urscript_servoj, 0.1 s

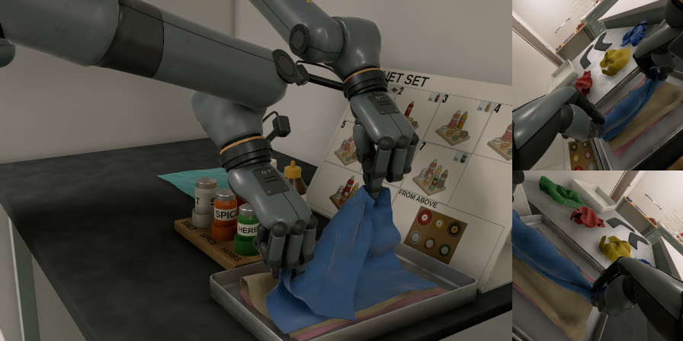R joints 76 22 -86 70 -129 79 -73, 578 22 65, -5 5 -100, 82 -57 -7, 0, tips 16 42 122, 24 54 123, 6 45 63, -14 43 56. L joints 83 59 -101 87 104 -27 -9, 668 182 131, -1 3 -100, -70 72 3, 0, tips 13 -41 124, 24 -50 125, 6 -45 64, -14 -43 56. Torso joints 709. Base. Camera 749 -626 390, -29 91 -28, 95 31 1
servoj([1.3349, 0.3874, -1.4995, 1.2258, -2.2563, 1.3859, -1.2785]) # right
rq_move(255) # right
set_thumb([0.016, 0.042, 0.122]) # right
set_index([0.024, 0.054, 0.123]) # right
set_middle([0.006, 0.045, 0.063]) # right
set_ring([-0.014, 0.043, 0.056]) # right
servoj([1.4509, 1.0343, -1.7644, 1.5185, 1.8107, -0.4682, -0.1506]) # left
rq_move(255) # left
set_thumb([0.013, -0.041, 0.124]) # left
set_index([0.024, -0.050, 0.125]) # left
set_middle([0.006, -0.045, 0.064]) # left
set_ring([-0.014, -0.043, 0.056]) # left
set_torso([0.709])
set_base([0.000, 0.000, 0.0000])

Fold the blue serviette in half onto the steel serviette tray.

servoj([1.3442, 0.3912, -1.4956, 1.2263, -2.2498, 1.3923, -1.2867]) # right
set_thumb([0.019, 0.056, 0.116]) # right
set_index([0.023, 0.040, 0.117]) # right
set_ring([-0.013, 0.043, 0.056]) # right
servoj([1.4631, 1.0582, -1.7464, 1.5329, 1.8228, -0.4973, -0.1602]) # left
rq_move(254) # left
set_thumb([0.019, -0.059, 0.117]) # left
set_index([0.023, -0.033, 0.117]) # left
set_middle([0.006, -0.045, 0.063]) # left
set_ring([-0.013, -0.042, 0.057]) # left
set_base([0.000, 0.000, 0.0004])
